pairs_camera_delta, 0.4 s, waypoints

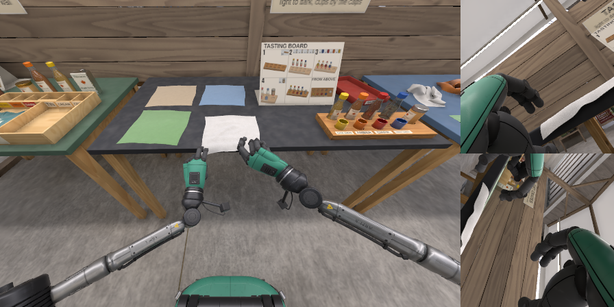R 77 -33 503, -9 -73 68, -97 -8 -21, 50, tips 15 14 124, 24 79 125, 6 79 125, -10 40 66, -21 40 59. L -98 20 593, 3 -39 92, 1 92 38, 50, tips 15 -14 124, 23 -79 125, 6 -79 125, -10 -41 66, -21 -39 60. Base. Head 0 38. Camera 448, 0 -68 -73

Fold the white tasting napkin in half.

R: position x=+23 y=+21 z=+27 rotation rx=-22.4 ry=-22.2 rz=+30.9 grip=-1 thumb thumb_x=-1 thumb_y=+0 thumb_z=+0 index index_x=+0 index_y=+0 index_z=+0 middle middle_x=+0 middle_y=-1 middle_z=+0 ring ring_x=+0 ring_y=+0 ring_z=+0 little little_x=+0 little_y=+0 little_z=+0 | L: position x=+0 y=+0 z=+0 grip=+1 thumb thumb_x=+0 thumb_y=+0 thumb_z=+0 index index_x=+0 index_y=+0 index_z=+0 middle middle_x=+0 middle_y=+0 middle_z=+1 ring ring_x=+0 ring_y=+0 ring_z=+0 little little_x=+0 little_y=+0 little_z=-1 | base forward=+0 left=+0 turn_left=+0.0
